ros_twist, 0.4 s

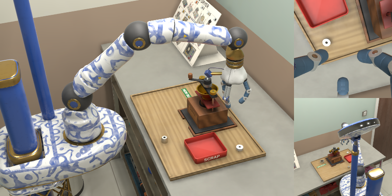R 601 -159 204, 0 0 -100, 77 64 0, 47, tips 0 -32 147, 27 16 147, -27 16 147. Base. Camera -11 -1308 1115, 20 80 -57, 96 -28 -6

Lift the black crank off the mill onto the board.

twist: {linear: {x: -0.039, y: 0.213, z: 0.103}, angular: {x: 0.01, y: -0.01, z: -0.45}}
gripper: {position: 0.047}
thumb: {thumb_x: 0.000, thumb_y: 0.000, thumb_z: 0.000}
index: {index_x: 0.000, index_y: 0.000, index_z: 0.000}
middle: {middle_x: 0.000, middle_y: 0.000, middle_z: 0.000}
cmd_vel: {linear: {x: 0.000, y: 0.000}, angular: {z: 0.000}}
